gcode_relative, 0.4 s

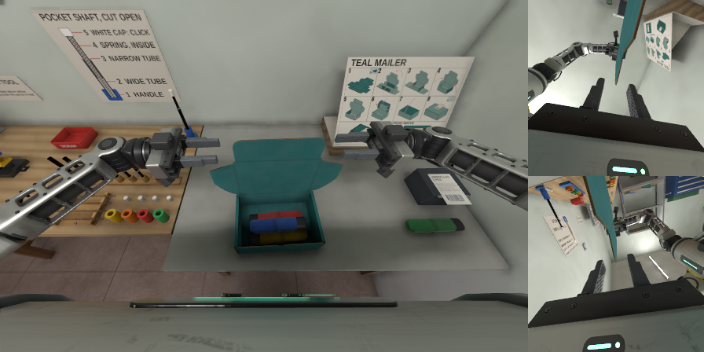R 398 -184 1036, -5 100 0, -100 -5 0, 40. L 384 113 1036, 5 -100 0, 100 5 0, 40. Base. Head 0 55. Camera 112 0 1326, 57 0 -82, 0 -100 0

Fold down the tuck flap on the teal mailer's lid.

T1 G91 G1 X3.9 Y26.2 Z0.0
T2 G91 G1 X6.6 Y-25.2 Z-0.2
